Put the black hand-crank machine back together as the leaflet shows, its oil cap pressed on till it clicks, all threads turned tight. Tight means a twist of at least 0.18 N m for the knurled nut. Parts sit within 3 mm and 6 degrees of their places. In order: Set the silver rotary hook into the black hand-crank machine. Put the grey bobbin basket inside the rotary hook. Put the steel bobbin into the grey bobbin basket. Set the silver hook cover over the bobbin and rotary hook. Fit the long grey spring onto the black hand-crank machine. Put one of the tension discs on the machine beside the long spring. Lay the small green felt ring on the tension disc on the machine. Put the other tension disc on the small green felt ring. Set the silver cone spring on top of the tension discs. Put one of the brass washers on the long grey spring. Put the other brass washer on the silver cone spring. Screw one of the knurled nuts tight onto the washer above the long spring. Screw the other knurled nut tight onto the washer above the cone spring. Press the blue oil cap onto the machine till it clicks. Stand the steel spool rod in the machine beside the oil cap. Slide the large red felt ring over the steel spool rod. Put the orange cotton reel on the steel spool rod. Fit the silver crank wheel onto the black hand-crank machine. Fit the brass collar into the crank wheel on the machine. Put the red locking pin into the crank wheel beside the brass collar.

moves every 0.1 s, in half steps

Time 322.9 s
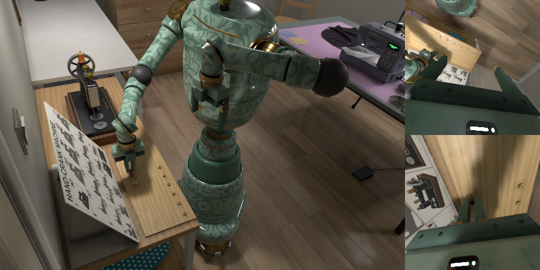C539 R443729466500600500589500545010e446665538 L512645442500600500564500423110e579590418

hold
hold
R500486500
R500470500
R500442502
R497420506
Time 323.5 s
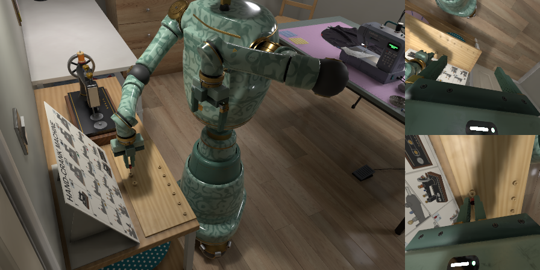C539 R443722466500600500589500545010e444664539 L512645442500600500564500423110e579590418

R485406520
R474406539
R462410553
R457416561
R457420563
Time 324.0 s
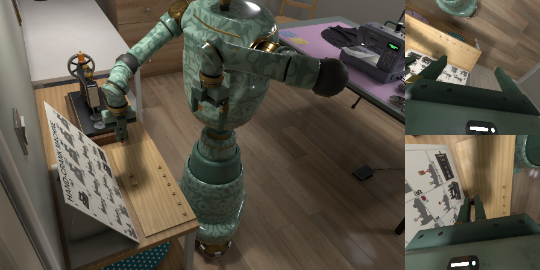C539 R435697478500600499589500545010e431658548 L512645442500600500564500423110e579590418

R457420563
R457418565
R457418565
R457420565e454442554
R455420562500498500500e462442555
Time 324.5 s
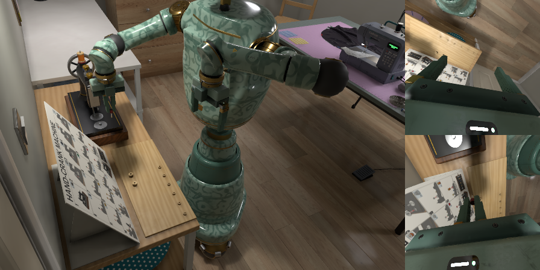C539 R423676495500600500589500545010e416643562 L512645442500600500564500423110e580590418

R455418562e463428560
R457418565e467420562
R456422569e475428565
R454428570e482430572
R451438576e489436577
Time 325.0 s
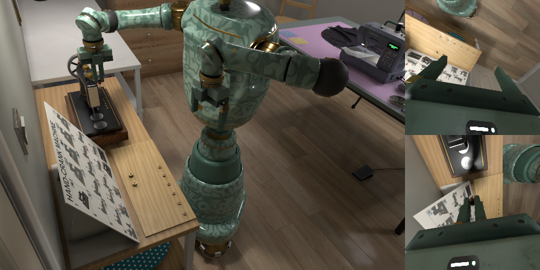C539 R411656512500600500589500546010e408625579 L512645442500600500564500423110e580590418

R450448584e497442582
R449460590
R449472594
R448486596
R448494598502500502500
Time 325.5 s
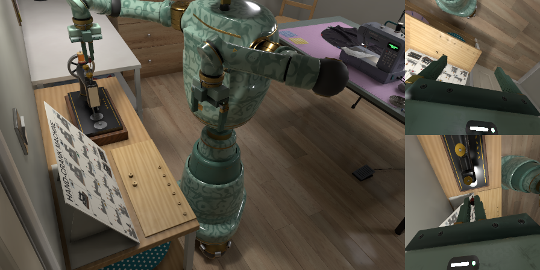C539 R397648537501600500589499545010e410616602 L512645442500600500564500423110e580590418

R450500596
R450500596
R450502598
R448502598
R448502598
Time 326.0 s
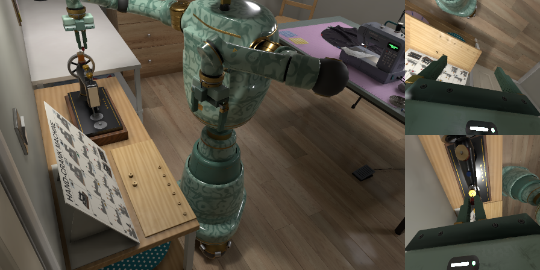C539 R383649563501600500589499546010e417617620 L512645442500600500564500423110e580590418

R450500598
R450500598
R450502596500500502500
R450502596
R450504596
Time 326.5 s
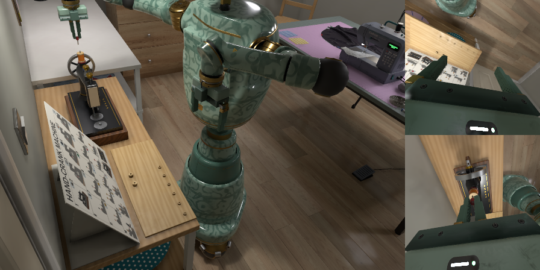C539 R370649589501600499589500546010e423616631 L512645442500600500564500423110e580590418

R456522585
R462544569
R476572539502500502500
R492592513
R500590498
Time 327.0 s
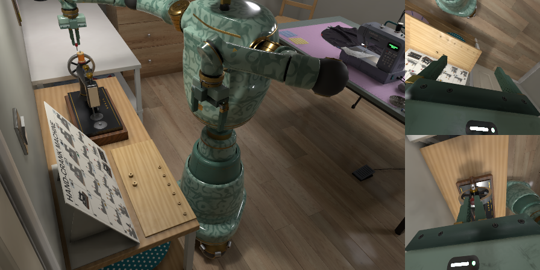C539 R363666601501600500589499546010e426617635 L512645442500600500564500423110e580590418

R501572496
R500546498
R500524500
R500512500
R500506500
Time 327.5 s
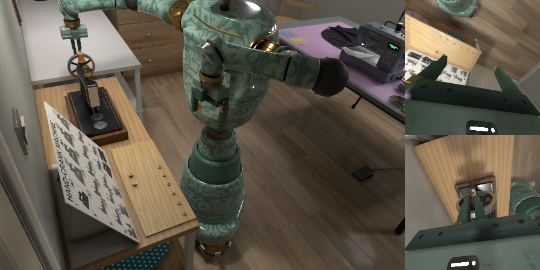C539 R363675601500600500589500546010e427619635 L512645442500600500564500423110e579590418

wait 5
R502500500
hold
hold
hold
hold
R502504502
R503508505
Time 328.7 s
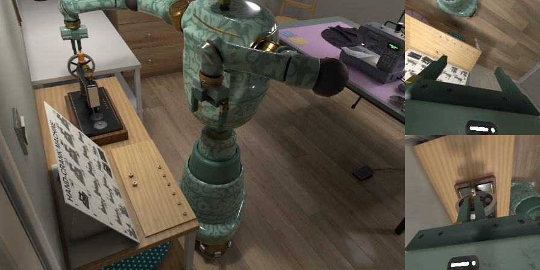C539 R364676601500600500589500546010e427619635 L512645442500600500564500423110e579590418

R503510505
R503510505
R502510502
R500510500
R500510500
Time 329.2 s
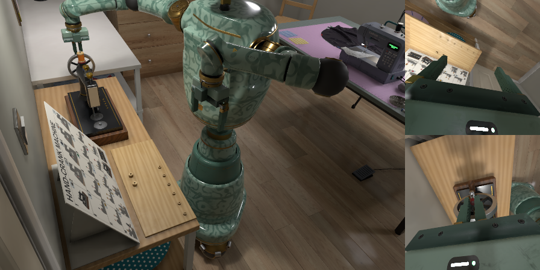C539 R364679602500600500589500546010e427619636 L512645442500600500564500423110e579590418

R500510500
R502512500
R502512500
R502510500
R502510500
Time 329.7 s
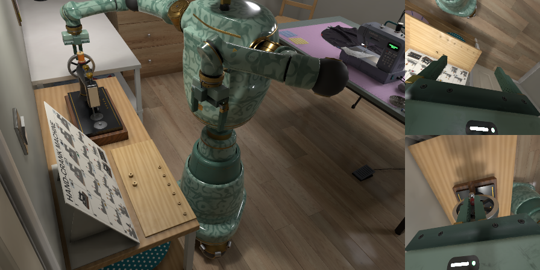C539 R364682602500600500589500546010e427619636 L512645442500600500564500423110e579590418

R502508500
R502506500
hold
hold
R502500500500500500510
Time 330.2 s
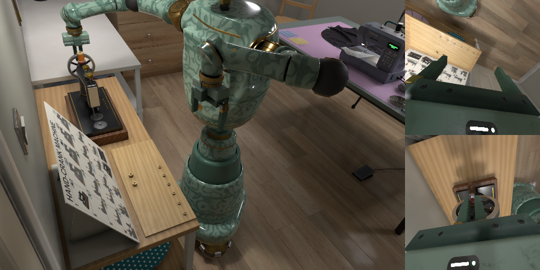C539 R364683602500600500589500546011e427620636 L512645442500600500564500423110e579590418

R502500500500500500508
hold
R500490502
R500480502500500500505
R502458500
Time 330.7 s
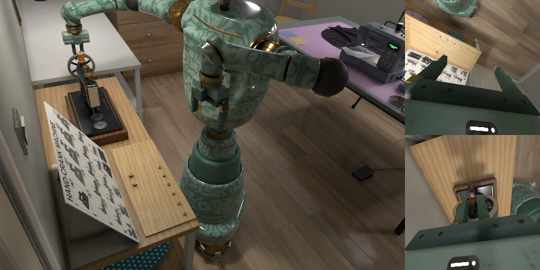C539 R364681602500600500589500546023e428619636 L512645442500600500564500423110e579590418

R502434500500500500505
R502416500
R502404500
R513404508
R529412522
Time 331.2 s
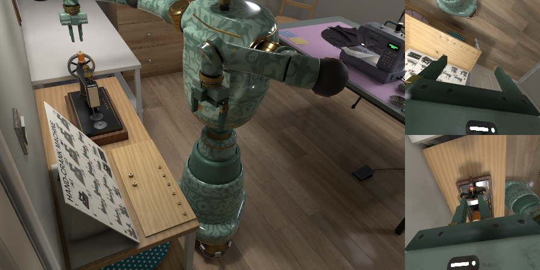C539 R366658603500600500589500546025e428616636 L511645442500600500564500423110e579590418

R549432539
R567454554
R573470557
R569476554
R555482542
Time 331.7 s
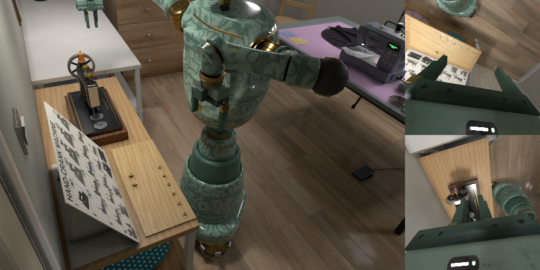C539 R382647616499600500589501545025e443606649 L512645442500600500564500423110e579590418

R539488528
R520494515
hold
hold
hold
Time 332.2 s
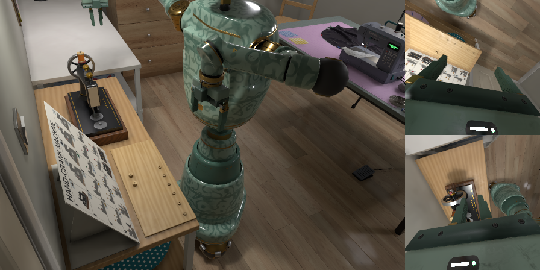C539 R386646619500600500589500545025e449604652 L512645442500600500564500423110e579590418

R502500500
hold
hold
hold
hold
hold
